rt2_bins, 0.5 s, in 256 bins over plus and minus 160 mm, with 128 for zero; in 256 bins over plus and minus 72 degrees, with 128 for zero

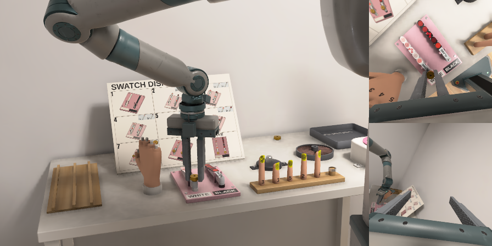R 546 -79 562, 35 94 -7, 87 -29 40, 128. L 357 412 54, 1 1 -100, -20 -98 -1, 23. Camera -738 311 498, 96 11 -26, 10 -99 -4

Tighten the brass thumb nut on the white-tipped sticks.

0 128 128 128 128 128 128 0 129 127 129 128 128 120 255
